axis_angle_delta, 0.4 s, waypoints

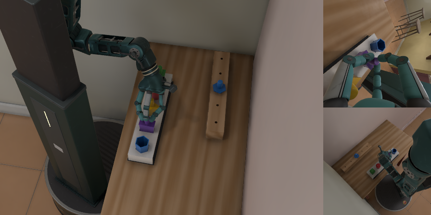R 20 -294 910, -70 -30 -64, -64 67 39, 14, tips 0 -17 151, 9 5 148, -16 9 151. Base. Camera -651 -833 2247, 46 32 -83, 58 -81 0

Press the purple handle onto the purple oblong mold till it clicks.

position: 0.1 0.2 -2.1; rotation: 0.80 -0.60 -0.05 0.7; gripper: 0.0; thumb: 0.0 0.8 -0.3; index: -0.6 -0.4 -0.3; middle: 1.2 -0.7 -0.6
base: 0.0 0.0 0.0
